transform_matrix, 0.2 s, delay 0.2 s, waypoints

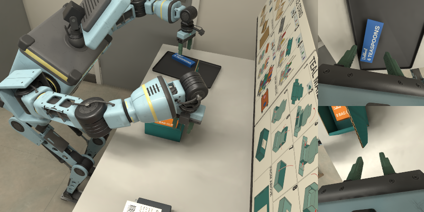R 636 -206 184, -9 11 -99, 100 -2 -9, 42. L 521 473 84, 1 0 -100, -45 -89 0, 69. Base. Camera 702 -869 893, -17 71 -68, 96 26 4
right matrix: 0.027 0.996 -0.090 0.636 0.994 -0.017 0.111 -0.206 0.109 -0.093 -0.990 0.184; gripper: 0.042
left matrix: 0.895 -0.446 0.008 0.521 -0.446 -0.895 -0.003 0.473 0.009 -0.001 -1.000 0.084; gripper: 0.069
base: 0.000 0.000 0.000

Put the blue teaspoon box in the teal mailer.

right matrix: 0.031 0.995 -0.097 0.637 0.994 -0.020 0.111 -0.205 0.108 -0.100 -0.989 0.183
left matrix: 0.895 -0.446 0.005 0.528 -0.446 -0.895 -0.002 0.474 0.006 0.000 -1.000 0.024; gripper: 0.061
base: 0.000 0.001 0.000
